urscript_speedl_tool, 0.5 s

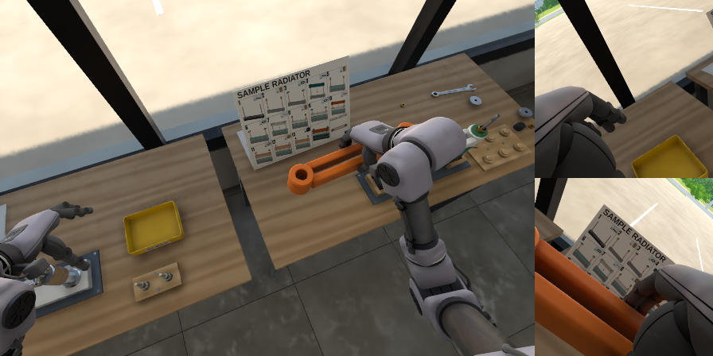R 214 555 324, 0 100 0, -42 0 91, 50, tips 15 15 124, 23 80 125, 5 79 125, -12 43 55, -28 40 50. L -383 537 123, 19 98 6, 30 0 -95, 96, tips 15 12 123, 26 -105 124, 5 -106 125, -16 -106 122, -40 -102 103. Base. Head -17 64. Camera 874, 0 90 44, 100 0 0

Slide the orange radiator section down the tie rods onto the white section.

speedl(in_tool([-0.237, 0.011, 0.003, 0.01, 0.00, -0.03]), a=5) # right
rq_move(161) # right
set_thumb([0.000, 0.000, 0.000]) # right
set_index([0.000, 0.000, 0.000]) # right
set_middle([0.000, 0.000, 0.000]) # right
set_ring([0.000, 0.000, 0.000]) # right
set_little([0.000, 0.000, 0.000]) # right
speedl(in_tool([0.000, 0.000, 0.000, 0.00, 0.00, 0.00]), a=5) # left
rq_move(0) # left
set_thumb([0.000, 0.000, 0.000]) # left
set_index([0.000, 0.000, 0.000]) # left
set_middle([0.000, 0.000, 0.000]) # left
set_ring([0.000, 0.000, 0.000]) # left
set_little([0.000, 0.000, 0.000]) # left
set_base([0.000, 0.000, 0.000])
set_head([0.00, 0.00])
